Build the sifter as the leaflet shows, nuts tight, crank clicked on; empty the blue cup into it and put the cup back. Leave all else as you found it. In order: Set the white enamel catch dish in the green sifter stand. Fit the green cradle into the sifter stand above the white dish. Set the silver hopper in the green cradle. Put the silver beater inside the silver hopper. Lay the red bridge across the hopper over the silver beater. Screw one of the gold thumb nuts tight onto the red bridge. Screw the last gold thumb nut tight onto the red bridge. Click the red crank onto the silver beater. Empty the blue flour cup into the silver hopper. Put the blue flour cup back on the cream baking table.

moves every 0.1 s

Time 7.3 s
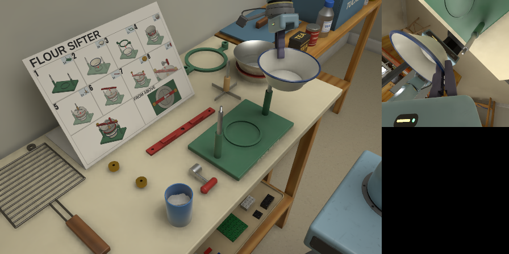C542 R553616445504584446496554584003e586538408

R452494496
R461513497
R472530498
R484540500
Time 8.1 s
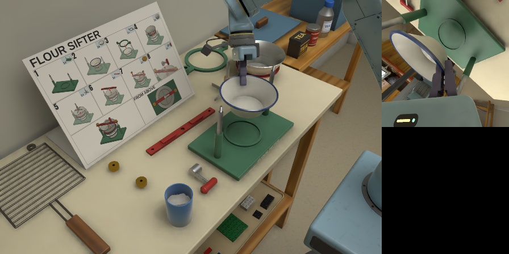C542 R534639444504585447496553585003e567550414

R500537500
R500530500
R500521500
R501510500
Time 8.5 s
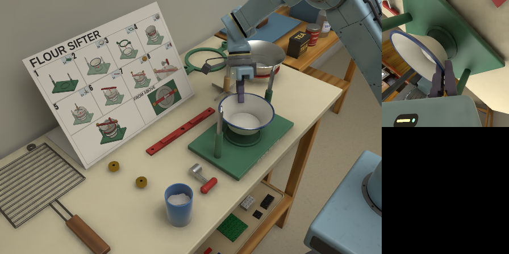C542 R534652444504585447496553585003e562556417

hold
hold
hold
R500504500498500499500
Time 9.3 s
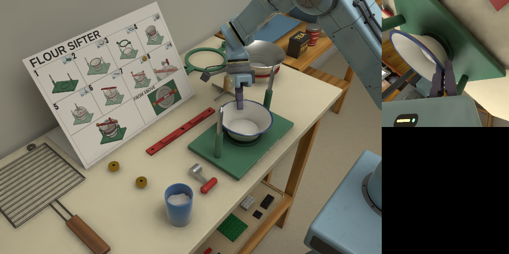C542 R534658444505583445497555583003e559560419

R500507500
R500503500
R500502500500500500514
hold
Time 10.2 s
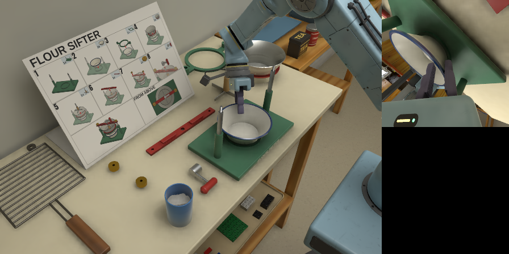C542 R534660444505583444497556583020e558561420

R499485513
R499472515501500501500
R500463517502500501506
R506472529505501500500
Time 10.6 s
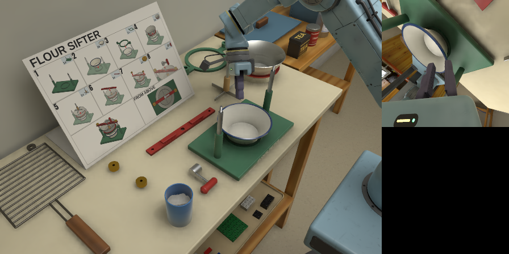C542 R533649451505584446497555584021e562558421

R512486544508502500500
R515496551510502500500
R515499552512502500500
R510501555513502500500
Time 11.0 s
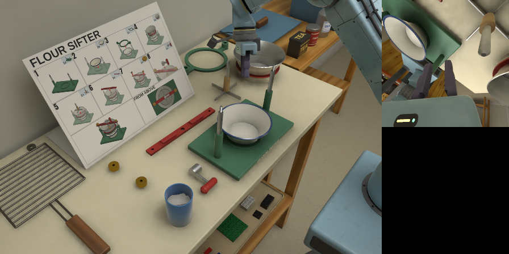C542 R540645471504591458499542591026e565559426

R502501556513503501500
R490501554513503501500
R479500551514503501500
R468500545514502501500
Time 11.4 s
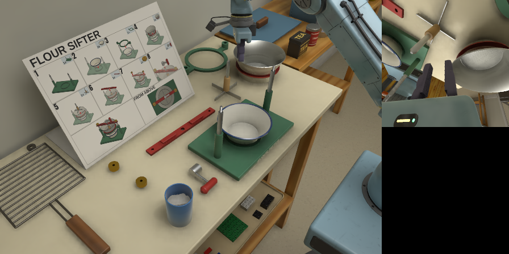C542 R537645495502597476503524597026e563567435

R461501539513502501500
R457504535512502501500
R457509532512502501500
R465521525509502501500
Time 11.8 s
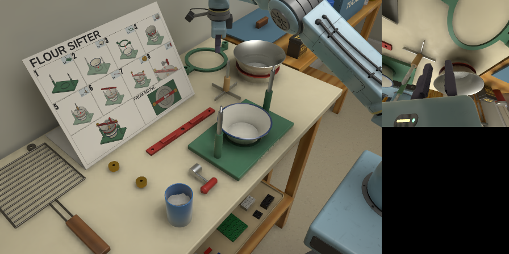C542 R520647511501600494507506600026e556583442

R475532516506501501500
R486532509504500501500
R494523503502500501500
R498511500
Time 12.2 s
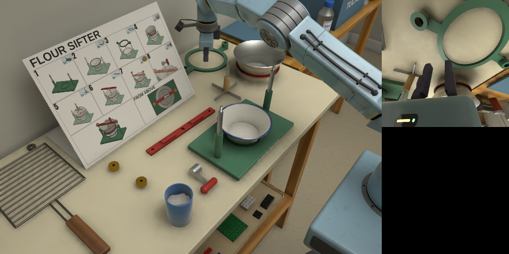C542 R514658516500600500508500600026e553594445

R499505499
hold
hold
R500506501
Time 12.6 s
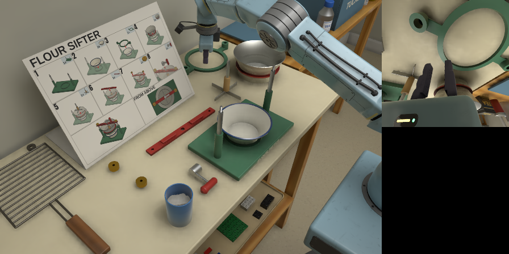C542 R514659516500600500508500600026e552594445

R500513501
R501521500
R501524499499500500500
R500520498
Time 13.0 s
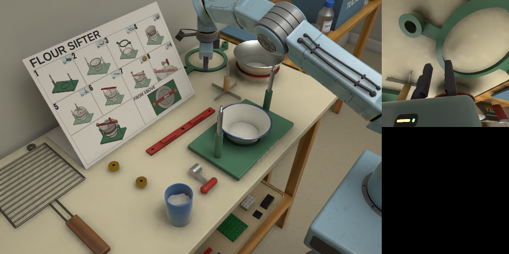C542 R514667516500600500508500600026e551598446

R500514497500500500474
R500506496
hold
R500500500
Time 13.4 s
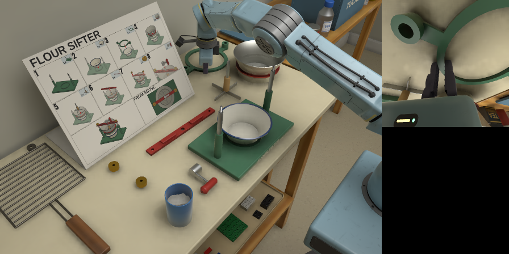C542 R514671515500600500508500600012e551598445

R500500500
hold
hold
R500491500
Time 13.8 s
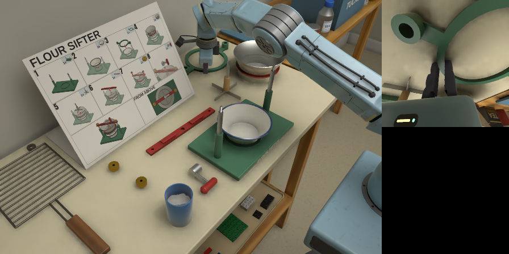C542 R514671515500600500508500600012e551598445

R501480499500499500500
R503466496500495500500
R506457493501489500500
R510456488501481500500
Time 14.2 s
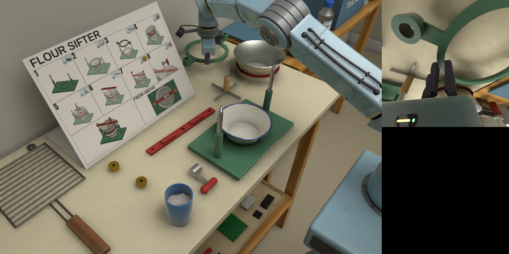C542 R515658513499600499499501600012e553589443

R513463484500476500500
R514471482500473500500
R515476481500471500500
R515481480500471500500
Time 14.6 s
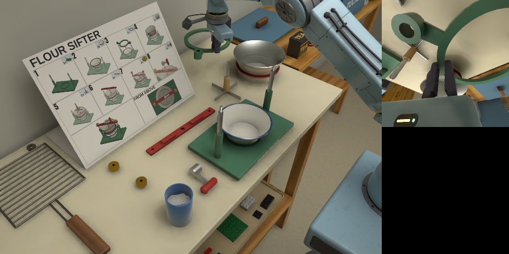C542 R521645505499600499460500592012e558573436

R515484481500471500500
R514485481500472500500
R514485481501472500500
R513485481501472500500
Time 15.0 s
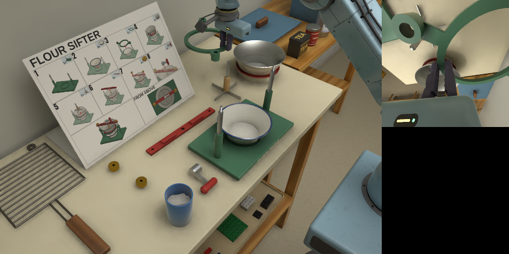C542 R527638497500600500424500565012e566561430

R512485480500472500500
R511486480500472500500
R511485480500471501500
R510485479500471501500
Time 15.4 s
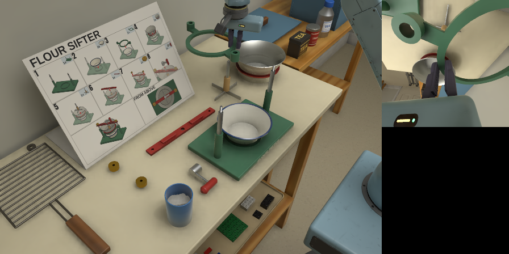C542 R532632488499600500404500526012e574551424

R509485479500472500500
R507485478500472500500
R506485478500471501500
R506486478500471501500
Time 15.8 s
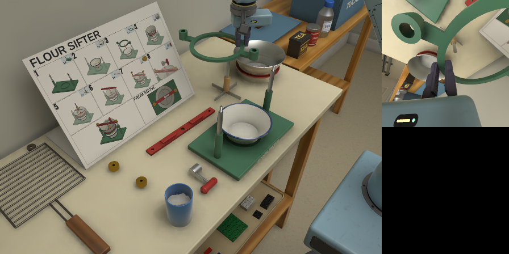C542 R535626478499600500402499483012e581544418

R505485477500471500500
R503485476500472500500
R502486477499472500500
R502486477499471501500
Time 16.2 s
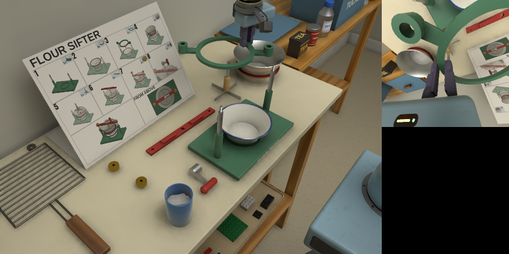C542 R536620468500600500419500441012e588539413

R502485476500472501500
R501484475500472501500
R501486476499471500500
R501489477499471500500
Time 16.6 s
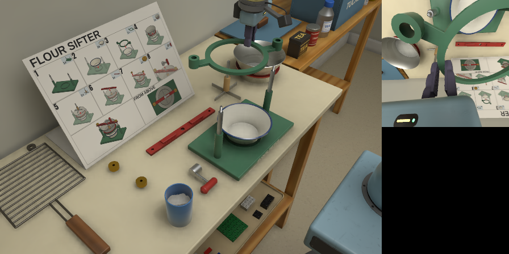C542 R537614457500600500452500413012e594535407

R501494476500472501500
R501506478500475501500
R501518483499480500500
R500522489499488500500
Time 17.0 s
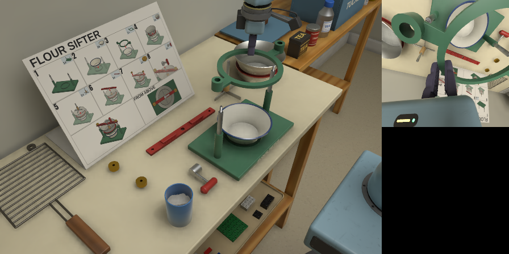C542 R537616448500600500488500401012e597533403

R500518496499496500500
R500510499
R500504500
hold
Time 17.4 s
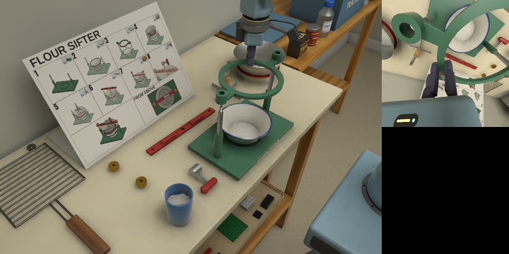C542 R537621447500600500492500400012e595534404

hold
R498505499499499500500
R497512498499498501500
R498516498499498501500
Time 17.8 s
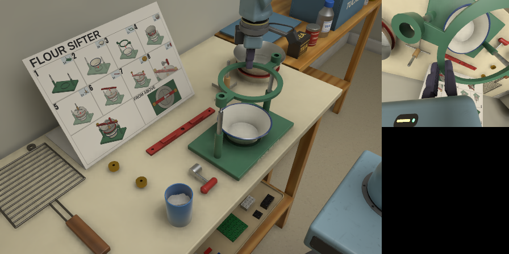C542 R536624447499600499493499400012e594534405

R500515499499499500500
R500512500
R500510501
R500504500
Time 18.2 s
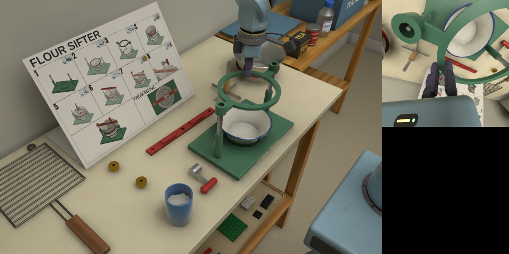C542 R536630446499600499494498400012e592535407

R500501500
hold
hold
R500505500
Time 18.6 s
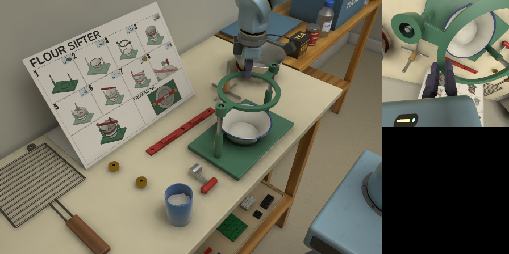C542 R536631446499600499494499400012e592536407

R500513500
R500521500
R500526500
R500525500
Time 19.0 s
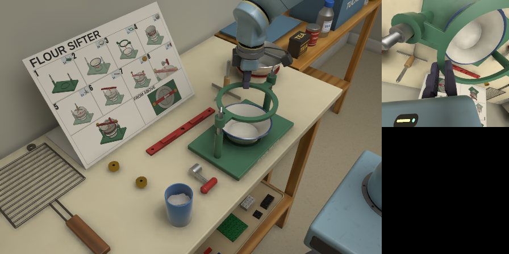C542 R536640447499600498494498400012e589538410

R500520500
R500513500
R500508499
R500503499
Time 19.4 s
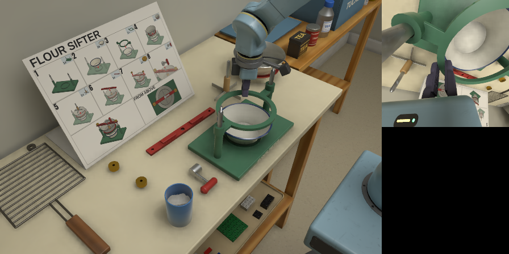C542 R536646446499600499494498400012e586540413

R500502500500500500514
hold
hold
hold
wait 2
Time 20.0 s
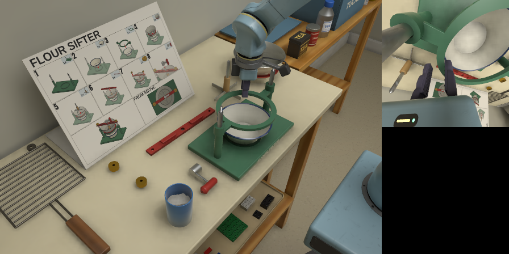C542 R536646447499600499494499400026e586540413

R500492496
R500482494
R501470498501501500500
R502464508503503499494
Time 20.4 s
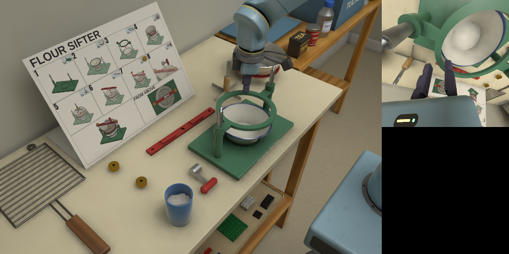C542 R536639445499600499493499400026e589537409

R505475528509508498500
R509491546515513496500
R511502556518515495500
R510503556519514495500
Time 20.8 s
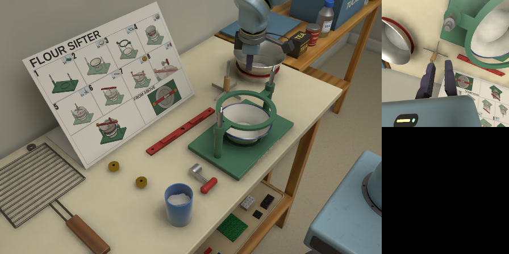C542 R540632462506598518477518404020e588537409

R510506555519514495500
R510512552518514495500
R508523540514511497500
R505532526509507498500
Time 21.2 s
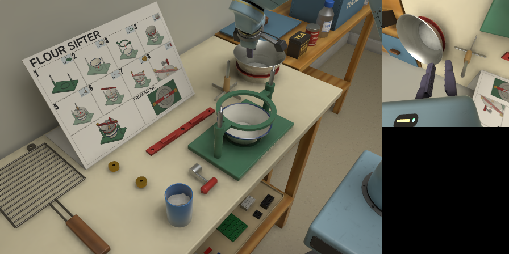C542 R544638483518591538462542418020e578544413

R503530514505503499500
R500521505
R501511501501500500500
hold
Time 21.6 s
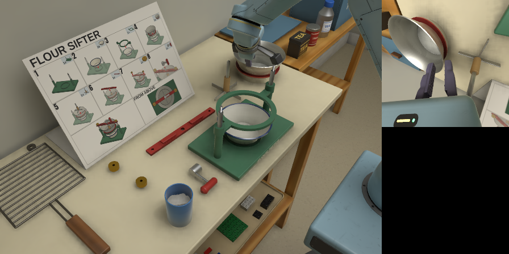C542 R545647487520589542460546421020e572548417

hold
hold
R501507502
R503513506
